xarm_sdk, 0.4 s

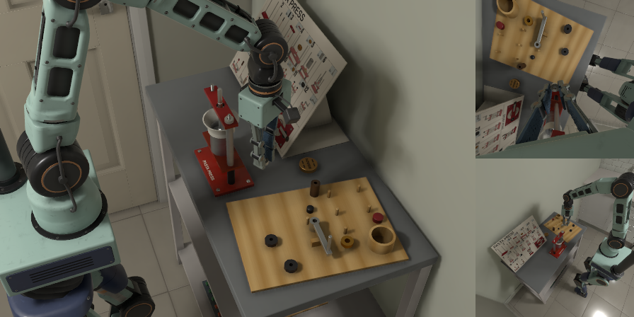R 440 -19 193, 0 -1 -100, -87 -50 0, 18. Base. Camera 82 -848 1089, 24 66 -71, 94 -35 -1
arm.set_servo_cartesian([440.3, -19.5, 193.3, -179.9, -0.4, -60.1])
arm.set_gripper_position(113)
base.move(0.0, 0.0, 0.0)

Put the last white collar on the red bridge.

arm.set_servo_cartesian([428.2, 59.4, 256.8, -180.1, 0.0, -60.1])
arm.set_gripper_position(56)
base.move(-0.1, -0.1, 0.0)
